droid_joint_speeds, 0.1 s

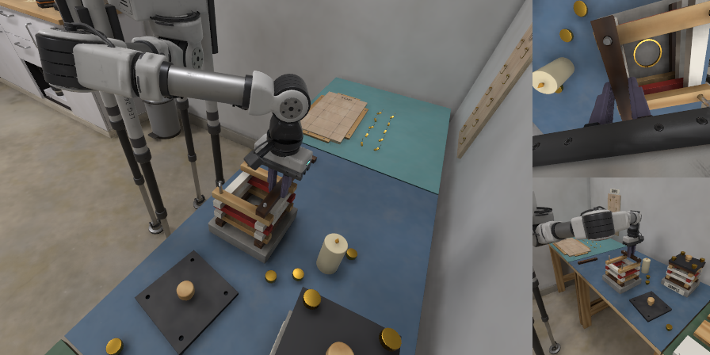R joints 60 106 -91 110 -75 83 121, 704 -30 180, 0 0 -100, -95 -31 0, 21. Torso joints 652. Base. Camera 985 -347 613, -52 51 -69, 66 75 6

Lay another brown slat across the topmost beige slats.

[-0.01, -0.04, -0.07, 0.02, -0.06, -0.05, 0.01, 0.90, 0.000, 0.000, 0.000, 0.00]
